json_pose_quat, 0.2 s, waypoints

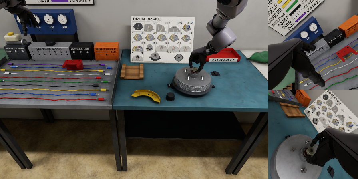R 233 -538 125, -1 0 -100, 89 46 -1, 20, tips 15 22 124, 23 71 126, 5 44 74, -11 40 66, -27 38 59. L 335 327 300, 0 0 -100, -100 0 0, 96, tips 15 12 123, 26 -105 124, 5 -106 125, -16 -106 122, -40 -102 103. Base. Camera -588 -223 635, 78 1 -63, 1 -100 -1
{"right": {"position": [0.233, -0.538, 0.125], "rotation": [0.006, -0.518, -0.856, 0.002], "gripper": 0.020, "thumb": [0.015, 0.022, 0.124], "index": [0.023, 0.071, 0.126], "middle": [0.005, 0.044, 0.074], "ring": [-0.011, 0.040, 0.066], "little": [-0.027, 0.038, 0.059]}, "left": {"position": [0.335, 0.327, 0.300], "rotation": [0.001, 0.707, -0.707, 0.001], "gripper": 0.096, "thumb": [0.015, 0.012, 0.123], "index": [0.026, -0.105, 0.124], "middle": [0.005, -0.106, 0.125], "ring": [-0.016, -0.106, 0.122], "little": [-0.040, -0.102, 0.103]}, "base": [0.000, 0.000, 0.000]}

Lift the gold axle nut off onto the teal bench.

{"right": {"position": [0.232, -0.539, 0.125], "rotation": [0.001, -0.617, -0.787, 0.000], "gripper": 0.021, "thumb": [0.015, 0.021, 0.124], "middle": [0.005, 0.044, 0.073], "ring": [-0.012, 0.040, 0.064]}, "left": {"position": [0.335, 0.328, 0.300], "rotation": [0.000, 0.707, -0.707, 0.000]}}
